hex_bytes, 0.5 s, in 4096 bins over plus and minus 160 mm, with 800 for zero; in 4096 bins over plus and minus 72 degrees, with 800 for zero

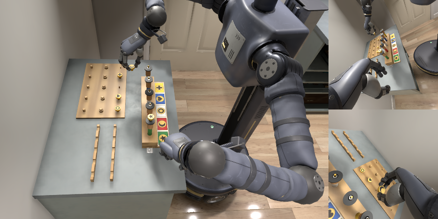R -79 675 774, 0 100 0, -91 0 -41, 16, tips 15 31 124, 24 62 125, 6 62 125, -10 42 56, -22 42 51. L 90 625 331, 0 100 0, 41 0 -91, 31, tips 15 -24 124, 24 -70 125, 6 -70 125, -10 -40 66, -21 -39 60. Base. Camera 829, 6 77 63, 100 -8 0

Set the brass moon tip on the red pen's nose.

DBA808747800800800FCA800800800800800800800800800800800800800800800800800800800800800AF5800800800800800800800800800800800800800800800800800800
